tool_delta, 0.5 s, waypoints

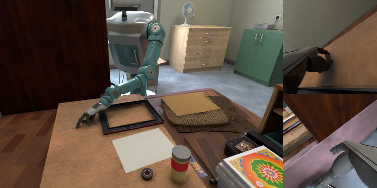R -250 585 1287, 82 54 -19, -45 40 -80, 96, tips 15 -12 123, 21 106 124, 4 106 125. L -274 569 761, -22 94 -25, 62 33 71, 0, tips 33 -78 94, 28 -112 120, 5 -40 64. Camera 616, 1 44 90, 100 -2 0

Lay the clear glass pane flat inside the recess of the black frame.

R500500500500500500500 L549532497499503510500t501500501i501510503m500500501
